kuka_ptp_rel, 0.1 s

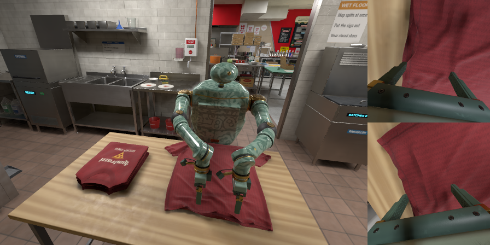R joints 99 0 -94 39 -122 97 99, 670 -53 851, 8 1 -100, -100 -3 -8, 107. L joints 94 6 -79 42 106 -105 -22, 677 108 849, 8 2 -100, -100 1 -8, 107. Torso joints 232. Base. Camera 1225 -25 1467, -88 -17 -43, -20 98 2

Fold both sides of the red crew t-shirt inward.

R: PTP_REL {A1 0.42, A2 1.34, A3 -0.27, A4 2.53, A5 -0.26, A6 -0.54, A7 -1.43}
R: GRIP(99.6)
L: PTP_REL {A1 0.23, A2 1.36, A3 -0.59, A4 2.51, A5 -0.23, A6 0.48, A7 -1.94}
L: GRIP(100.3)
